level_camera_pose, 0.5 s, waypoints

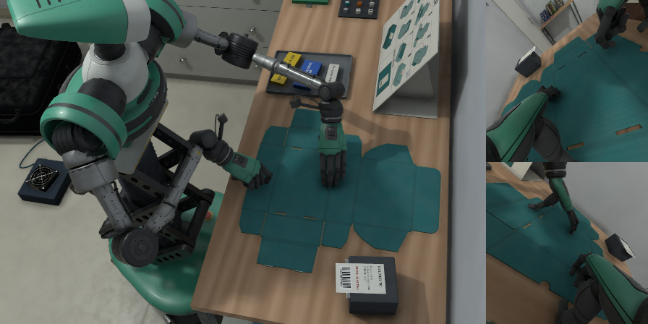R -114 1274 902, 5 100 -1, 96 -5 -27, 29, tips 16 16 107, 16 77 108, 6 44 74, -10 40 67, -21 39 59. L 101 1293 968, -2 100 -1, 6 1 100, 96, tips 16 37 106, 21 -130 107, 5 -132 107, -13 -131 104, -31 -125 83. Base. Camera 1290, -9 79 61, 99 11 0
R472818475505600499596495473029t500500500i500500500m500500500r500500500l500500500 L525823492498600499506501600096t500500500i500500500m500500500r500500500l500500500 B500500500

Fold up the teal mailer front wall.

R472819475505600499597495475029m500500499l500500501 L525826492498600499506501600096t500500501m498503501
